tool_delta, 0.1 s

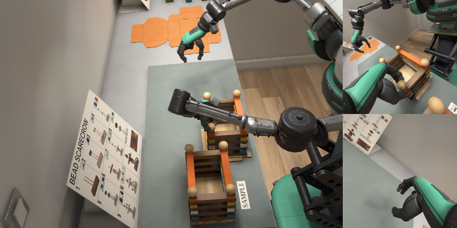R 5 863 1293, 0 100 -1, -100 0 -3, 44, tips 15 17 124, 24 76 125, 7 77 126, -10 40 66, -21 39 60. L 50 874 890, 24 97 -8, -32 0 -95, 23, tips 15 -26 124, 24 -65 125, 6 -64 125, -10 -43 56, -22 -42 51. Base. Camera 1886, -6 67 74, 100 10 0

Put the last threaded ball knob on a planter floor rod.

R500500500500500500499t500500500i500500500m500499499r500500500l500500499 L501500499505492469501t500500500i500499500m501498500r500501500l500500500 B500500500
